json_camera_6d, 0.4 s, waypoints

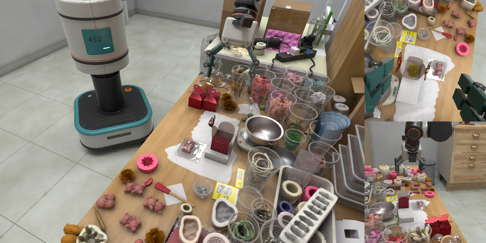R 129 -122 642, -22 95 21, -93 -27 26, 106. Camera 1094, 3 -75 -66
{"arm": {"position": [0.129, -0.122, 0.642], "rotation": [-0.304, 0.134, -0.943, -0.926, -0.275, 0.260], "gripper": 0.106}}

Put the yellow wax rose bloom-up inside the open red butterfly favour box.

{"arm": {"position": [0.122, -0.151, 0.647], "rotation": [-0.304, 0.134, -0.943, -0.925, -0.278, 0.259], "gripper": 0.120}}
